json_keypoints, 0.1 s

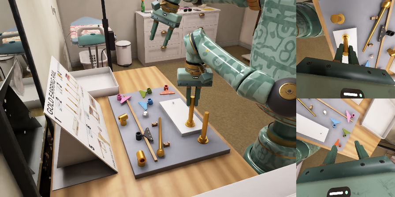R 390 -378 1131, 29 -11 -95, 60 -75 27, 55. L 372 -108 979, 0 0 -100, 92 -39 0, 16. Base. Camera 732 465 1387, -28 -81 -51, -94 34 -2
{"right": {"points": [355.1, -364.7, 1244.8, 367.9, -349.9, 1120.7, 412.6, -406.3, 1141.0]}, "left": {"points": [372.3, -108.2, 1099.3, 388.6, -114.8, 979.2, 355.6, -100.8, 979.3]}, "base": [0.0, 0.0, 0.000]}

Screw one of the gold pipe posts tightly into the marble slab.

{"right": {"points": [354.9, -364.6, 1245.0, 367.7, -349.7, 1120.8, 412.3, -406.1, 1141.2]}, "left": {"points": [372.6, -107.5, 1099.9, 385.7, -114.1, 979.8, 357.3, -101.9, 980.1]}, "base": [0.0, 0.2, 0.000]}
